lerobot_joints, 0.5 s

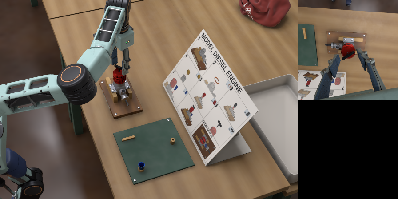R joints 19 70 90 86 110 -91 -142, 525 237 179, 0 0 -100, -49 87 0, 55. Torso joints 400. Base. Camera 366 -933 1382, 15 63 -76, 98 -18 5
{"j1.pos": 18.6, "j2.pos": 70.1, "j3.pos": 90.2, "j4.pos": 85.8, "j5.pos": 109.9, "j6.pos": -91.4, "j7.pos": -141.7, "grip.pos": 40, "t1.pos": 399.8, "forward.pos": 0.0, "left.pos": 0.0, "turn_left.pos": 0.0}

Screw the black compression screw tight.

{"j1.pos": 18.5, "j2.pos": 72.1, "j3.pos": 92.4, "j4.pos": 85.7, "j5.pos": 107.9, "j6.pos": -93.4, "j7.pos": -160.9, "grip.pos": 23, "t1.pos": 399.1, "forward.pos": 0.0, "left.pos": 0.0, "turn_left.pos": 0.0}
